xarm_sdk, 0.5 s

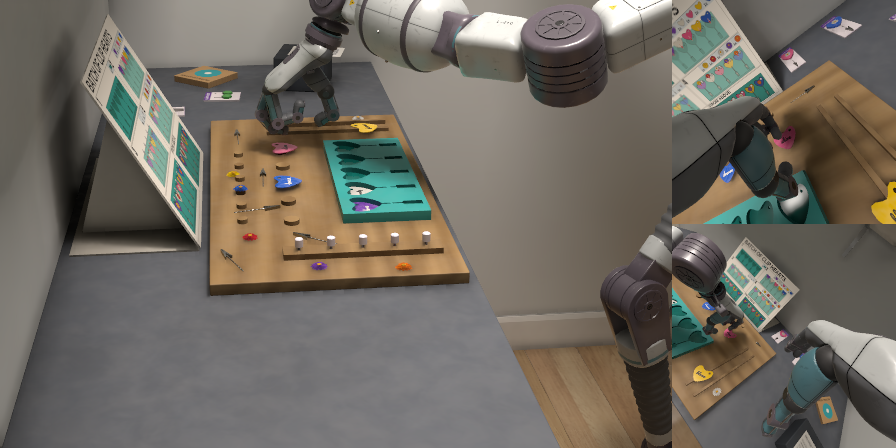R 537 -546 283, 0 0 -100, 100 0 0, 119, tips 21 -14 152, 30 130 154, 6 130 155. L 707 -329 58, -20 8 -98, -90 37 21, 28, tips 24 -25 133, 25 -92 135, 8 -54 93. Camera 1542 1374 696, -43 -81 -40, -88 47 0
right.set_servo_cartesian([537.4, -546.5, 283.1, 180.0, 0.0, 90.0])
right.set_gripper_position(850)
right.move_thumb(21.3, -13.5, 151.9)
right.move_index(30.0, 129.6, 153.6)
right.move_middle(5.7, 130.2, 154.5)
left.set_servo_cartesian([707.5, -328.8, 57.7, 167.7, 0.0, -112.5])
left.set_gripper_position(200)
left.move_thumb(23.8, -24.5, 133.0)
left.move_index(24.9, -91.7, 135.1)
left.move_middle(8.3, -54.1, 92.9)

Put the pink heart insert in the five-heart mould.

right.set_servo_cartesian([537.4, -546.6, 283.0, 180.0, 0.0, 90.0])
left.set_servo_cartesian([707.3, -329.9, 35.6, 167.8, 0.0, -112.5])
left.set_gripper_position(202)
left.move_thumb(23.8, -24.6, 133.0)
left.move_index(24.9, -91.8, 135.1)
left.move_middle(8.4, -54.1, 93.0)
